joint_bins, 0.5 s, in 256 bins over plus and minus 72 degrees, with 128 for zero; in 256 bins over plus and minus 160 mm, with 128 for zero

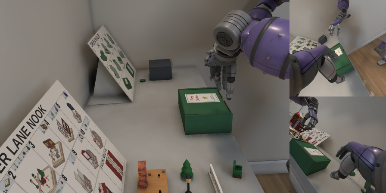R joints 60 86 -79 126 -79 -29 144, 442 -225 903, 58 33 -74, 65 36 67, 55, tips 15 12 125, 24 82 125, 6 82 125, -10 40 66. L joints 85 43 -52 96 96 -81 -45, 489 117 948, -4 0 -100, -2 100 0, 55, tips 14 -12 124, 24 -81 125, 6 -82 125, -10 -41 66. Torso joints 422. Base. Camera 707 864 1273, 2 -92 -40, -100 1 -7

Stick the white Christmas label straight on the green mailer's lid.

done
